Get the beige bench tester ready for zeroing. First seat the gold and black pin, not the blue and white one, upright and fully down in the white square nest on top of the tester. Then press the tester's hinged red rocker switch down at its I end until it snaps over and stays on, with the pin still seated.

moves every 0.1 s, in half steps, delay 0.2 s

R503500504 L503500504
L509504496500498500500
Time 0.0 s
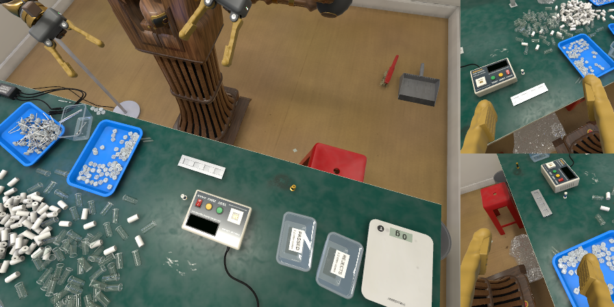C567 R388613368562564455426528438100e302570450 L474594348446563444420481556100e559606407

L522514485503492499500
L543532469505484496500
L561550452508476493492
L577566440509470491500
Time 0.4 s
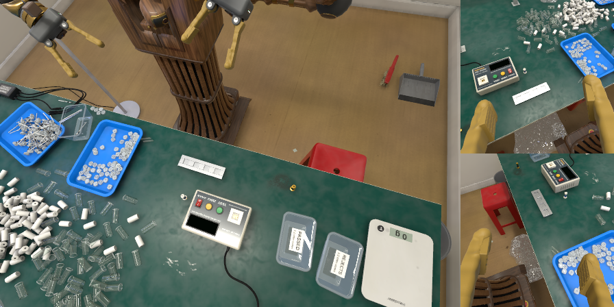C567 R388613368562564455426528438100e302570450 L476597345449564443417481553100e559608407

L587576432509466491487
L591584432509464491500
L593588433510464490483e502498505
L593592433510464490500
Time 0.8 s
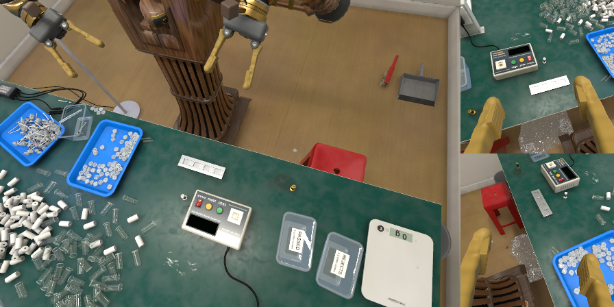C567 R388613368562564455426528438100e302570450 L489608335462569439409483537079e560614410

L590594434510464490481
L589596435510462490500
L586598436510462490485
L583600439510462490500
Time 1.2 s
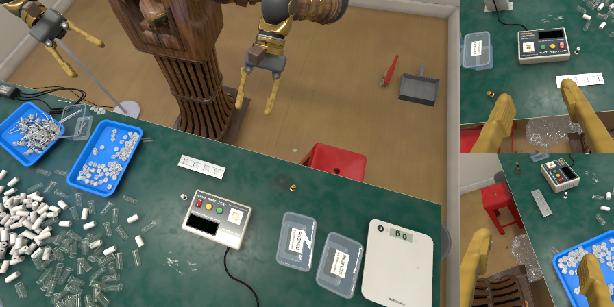C567 R388613368562564455426528438100e302570450 L503624323478575437403486517050e560616413

L580602439509464489495
L577606440509464489500
L576608442510464490500
L570610445510464490500
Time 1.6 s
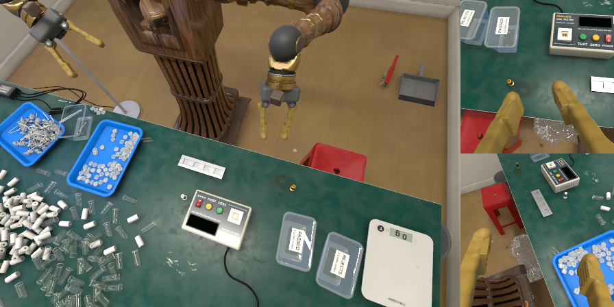C567 R388613368562564455426528438100e302570450 L516641312495579439400491496036e560614412

L563610446510464490500
L552604453508468491500
L540592461505472491500
L527572472503480495500
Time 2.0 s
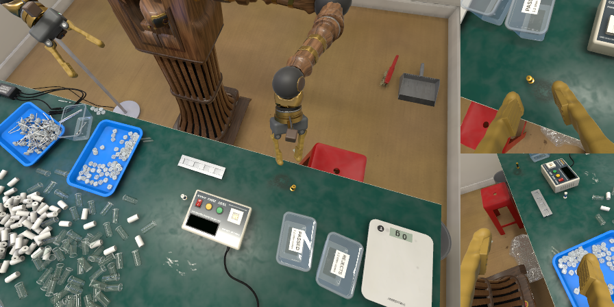C567 R388613368562564455426528438100e302570450 L527659303511583445403497476036e557607403

L518552480
L510532490
hold
L502504501
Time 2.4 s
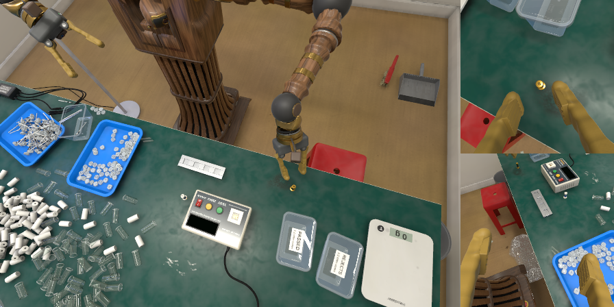C567 R388613368562564455426528438100e302570450 L530670299518584448405500468036e554603396

hold
hold
hold
hold
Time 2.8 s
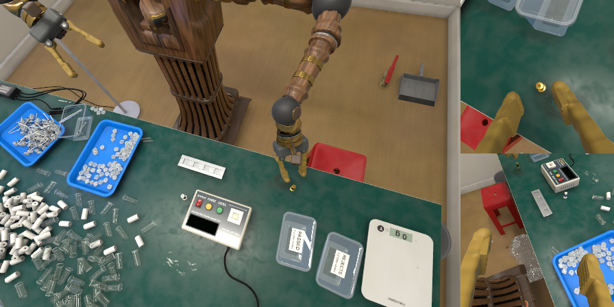C567 R388613368562564455426528438100e302570450 L530670298518583448405500468036e554602396

hold
L502496508
hold
L504494509
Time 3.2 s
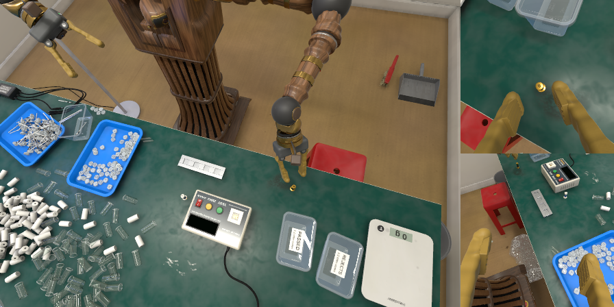C567 R388613368562564455426528438100e302570450 L530670298518583448405500468036e554602396

L503496506
hold
hold
L504518497501500498492
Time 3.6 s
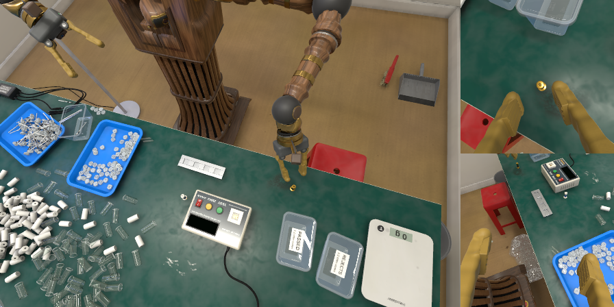C567 R388613368562564455426528438100e302570450 L531670299518583448405500468036e554603396

L504540489
L506558481
L507562479
L509556484
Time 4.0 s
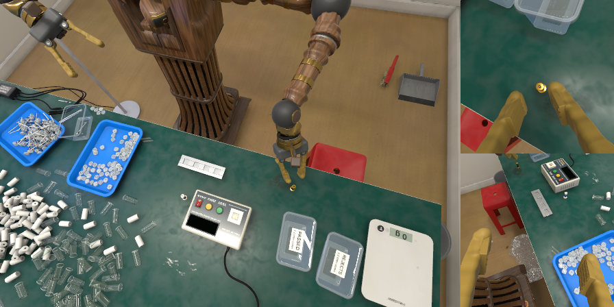C567 R388613368562564455426528438100e302570450 L531675296518583448405501468028e552601393

L509544489
L506528494
L503516499
hold
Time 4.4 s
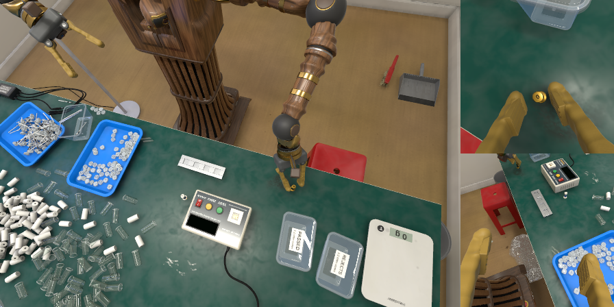C567 R388613368562564455426528438100e302570450 L532684293518583448405501468028e548601387

hold
L503498504
L503498504500500500472
hold
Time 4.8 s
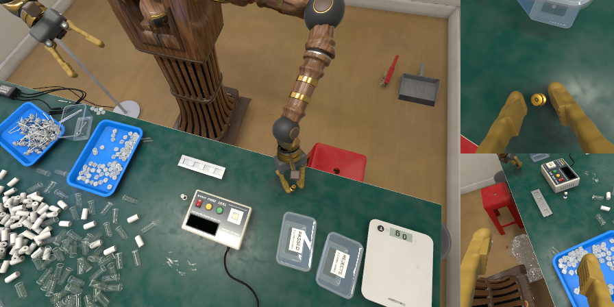C567 R388613368562564455426528438100e302570450 L532685293518583448405501468028e547601386

hold
hold
hold
hold
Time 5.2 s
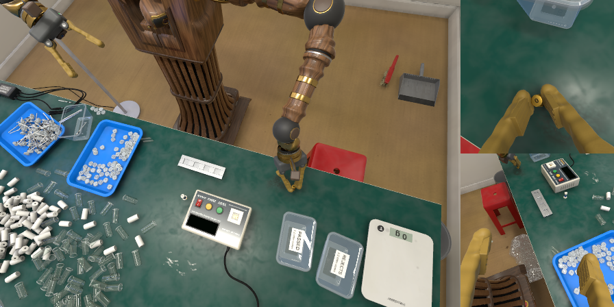C567 R388613368562564455426528438100e302570450 L532685293518583448405500468011e547601386

L502476505
L502454505
L496422503500504500500
L487402499500510500500e496484495
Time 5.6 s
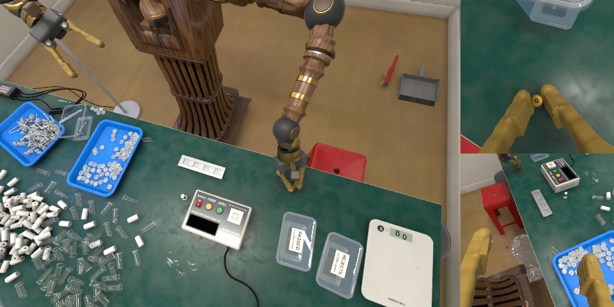C567 R388613368562564455426528438100e302570450 L532682293518583448405500468011e548600387

L462398486500514500500
L433410472500518500500
L405436456500520500500
L390460447500522500500
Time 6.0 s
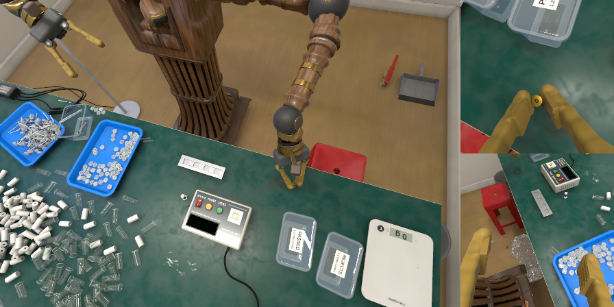C567 R388613368562564455426528438100e302570450 L527667290514583446403500474011e549598389

L380480444500522500500
L378492443500522500500
L377500445500522500500e389492408
L383506448500522500500
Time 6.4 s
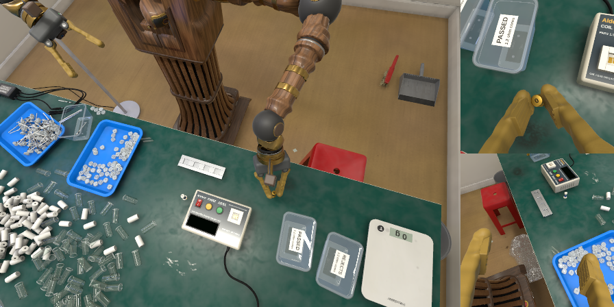C567 R388613368562564455426528438100e302570450 L509663280508584446401500486011e538591378

L396514456500520500500
L415518464499516502500
L438520476
L459518486
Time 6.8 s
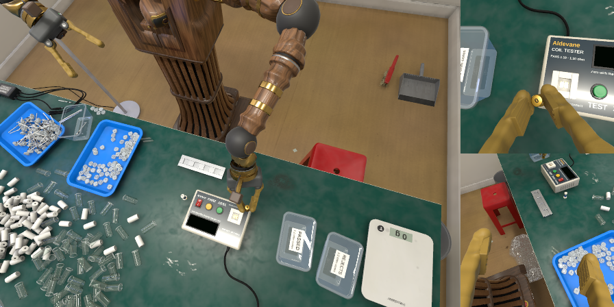C567 R388613368562564455426528438100e302570450 L491665272502584446400501497011e525591368

L479514497
hold
hold
L502498505
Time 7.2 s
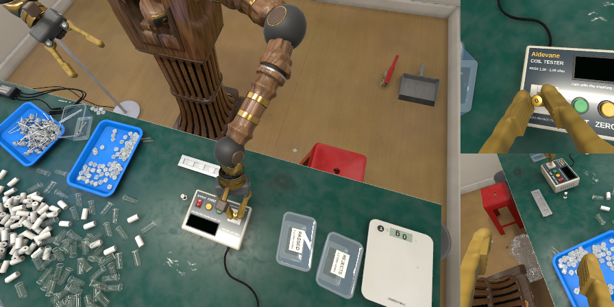C567 R388613368562564455426528438100e302570450 L485668269500584445400500499011e520592365

hold
hold
L502504508
L502510508
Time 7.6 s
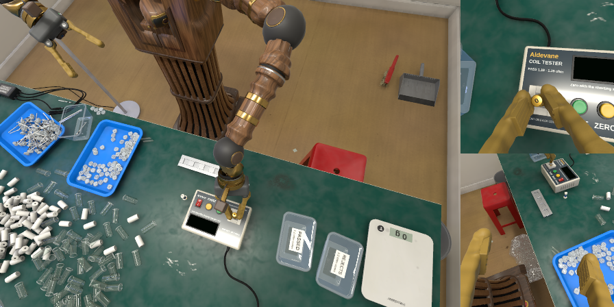C567 R388613368562564455426528438100e302570450 L485668269500584445400500499011e520592365

L502516508
L503516506
L503514506
L503510506
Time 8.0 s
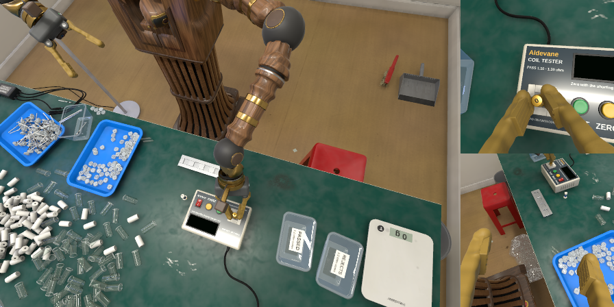C567 R388613368562564455426528438100e302570450 L485670269500584445400500499011e520593364

hold
hold
L501498507
hold
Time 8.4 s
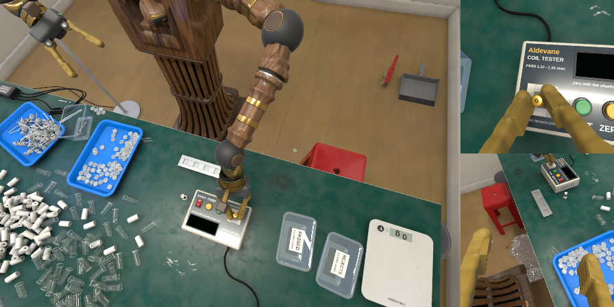C567 R388613368562564455426528438100e302570450 L485672269500584445400500499011e519594364

hold
hold
hold
L502498505
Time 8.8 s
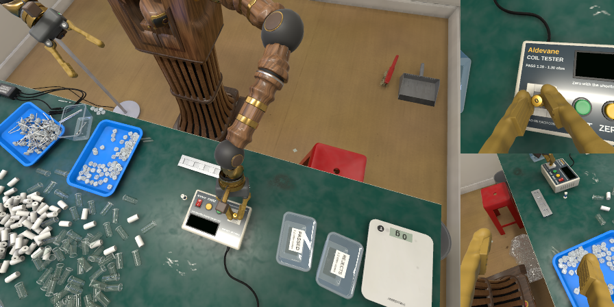C567 R388613368562564455426528438100e302570450 L485672269500584445400500499011e519594364

hold
hold
hold
L501496507501500498519
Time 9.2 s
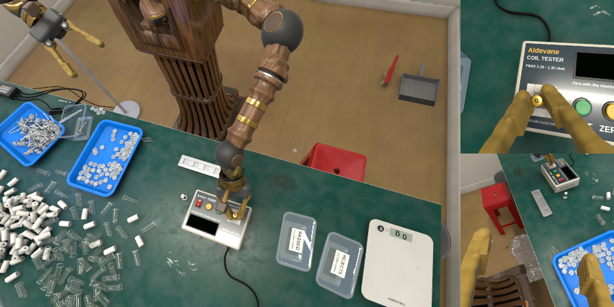C567 R388613368562564455426528438100e302570450 L485672269500584445400500499011e519594364

hold
hold
hold
L502494505
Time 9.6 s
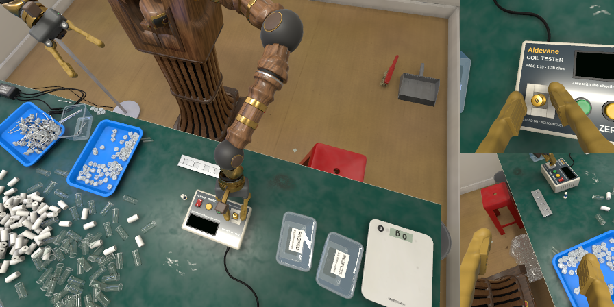C567 R388613368562564455426528438100e302570450 L485672269501584446400500499030e519594364

L502480505
L499462506
L482444511498502499500e478496490
L459436516498506499470
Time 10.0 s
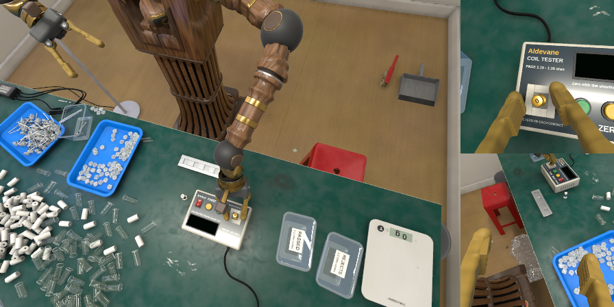C567 R388613368562564455426528438100e302570450 L485670269501584446400500499030e519592364

L425450522498512499500
L399474528500516500500
L383504533500518500500
L383522533500520500500e421518465
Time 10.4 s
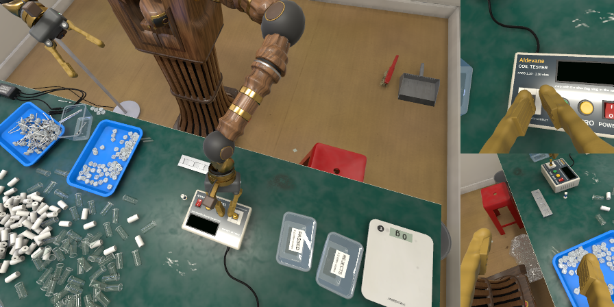C567 R388613368562564455426528438100e302570450 L475662271498583445400500505000e517588364

L398536530500518500500e426530468
L421542527500516500500e434538470
L448542519
L472534514
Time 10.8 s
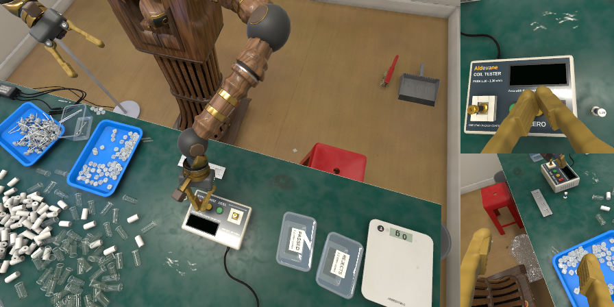C567 R388613368562564455426528438100e302570450 L458667275492584446401501515000e509589361

L487522511
hold
hold
hold
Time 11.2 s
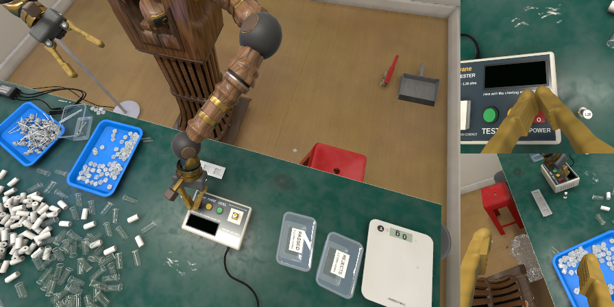C567 R388613368562564455426528438100e302570450 L454671276491583446401500517000e507591359

L502498505
hold
L502502505
L503512506
L503518506
L503520506
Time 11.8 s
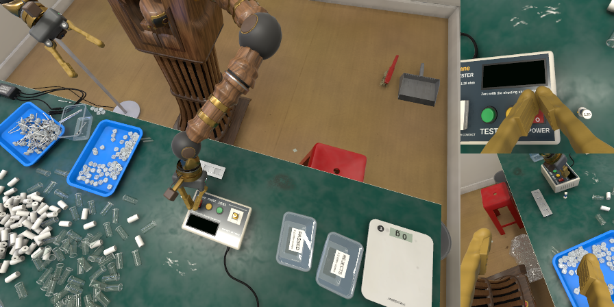C567 R388613368562564455426528438100e302570450 L453672276491584446401500517000e506591359

L502516505
L502512505
L503508506
hold
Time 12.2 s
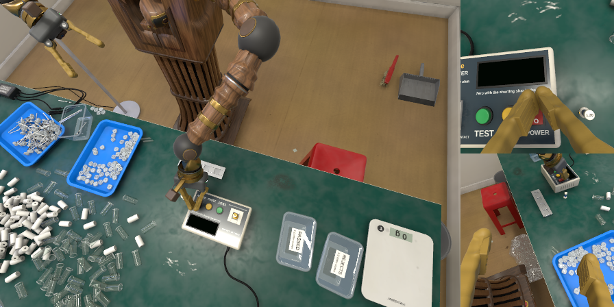C567 R388613368562564455426528438100e302570450 L453675276491584446401500517000e506593359

hold
hold
L504480509
L504456514500500500540
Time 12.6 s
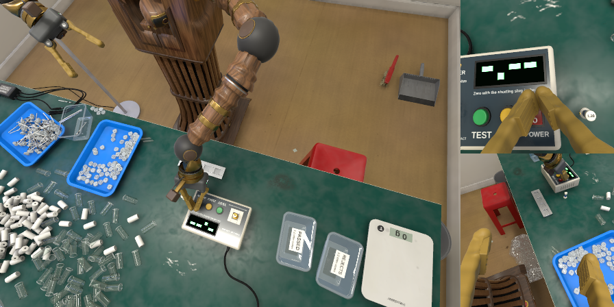C567 R388613368562564455426528438100e302570450 L454676276491583446401500517000e506593359

L505422528498500499540e508478507
L507400545498502499540
L510396560500500500540
L511404566500500500540
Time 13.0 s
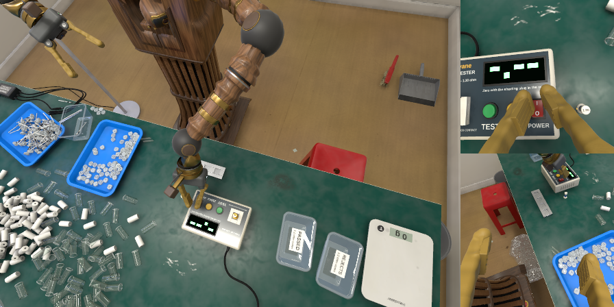C567 R388613368562564455427528438100e302570450 L454666279491583445401501517028e510588361

L510422563500500500540
L511442554500500500536
L509464537
hold
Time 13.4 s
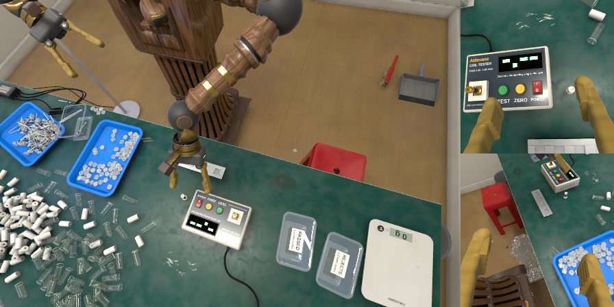C567 R388613368562564455427528438100e302570450 L455653289490583445402500518100e518580367

hold
hold
hold
hold
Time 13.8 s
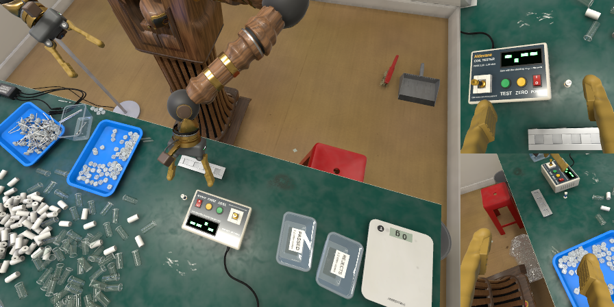C567 R388613368562564455426528438100e302570450 L456651291490583445402500517100e519579368

hold
hold
hold
hold
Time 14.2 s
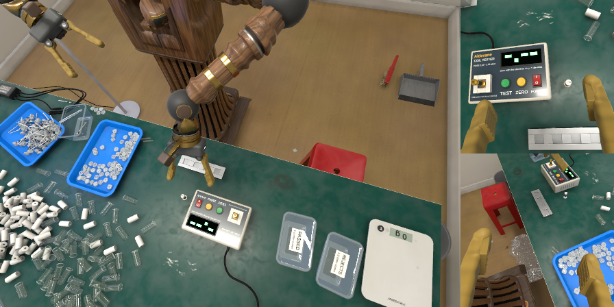C567 R388613368562564455426528438100e302570450 L456651291490583445402500517100e519579368

hold
hold
hold
hold
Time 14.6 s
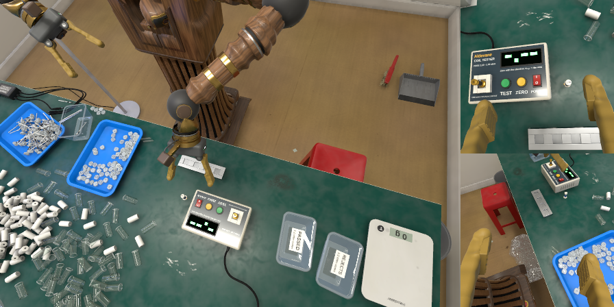C567 R388613368562564455426528438100e302570450 L456651291490583445402500517100e519579368

done
